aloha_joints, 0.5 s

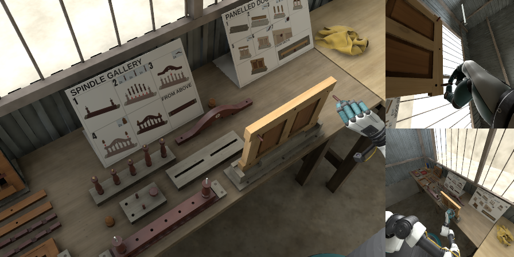R joints -50 53 104 -109 -76 84, 282 -446 259, 58 -78 22, 61 60 52, 0, tips 18 35 106, 19 54 107, 6 44 67, -10 42 58, -22 40 53. Torso joints 426. Base. Camera 587 286 1051, 11 -56 -82, -98 -19 0
[-0.865, 0.925, 1.810, -1.897, -1.322, 1.469, 0.00, 0.018, 0.035, 0.106, 0.019, 0.054, 0.107, 0.006, 0.044, 0.067, -0.010, 0.042, 0.058, -0.022, 0.040, 0.053, 0.426, 0.000, 0.000, 0.000]

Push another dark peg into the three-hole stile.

[-0.869, 0.937, 1.793, -1.905, -1.321, 1.474, 0.00, 0.018, 0.038, 0.105, 0.020, 0.050, 0.106, 0.006, 0.044, 0.067, -0.010, 0.042, 0.058, -0.022, 0.040, 0.053, 0.426, 0.000, 0.000, 0.000]
